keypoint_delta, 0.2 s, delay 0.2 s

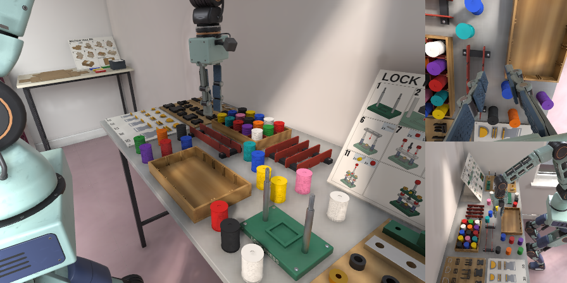R -12 230 710, 0 100 -1, -59 -1 -81, 34. Base. Camera 1184, -2 43 90, 100 5 0

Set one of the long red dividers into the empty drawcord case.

R479550576512498492490500513 B500500500
